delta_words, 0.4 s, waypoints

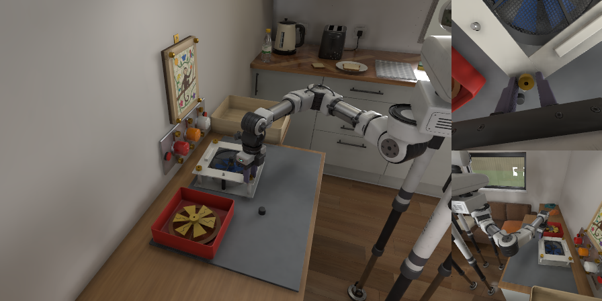R 87 698 842, -1 100 1, 67 0 74, 30. Base. Camera 798, 0 57 82, 100 0 0

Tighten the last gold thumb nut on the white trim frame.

R up 1 away 1 ccw 54 B500500500
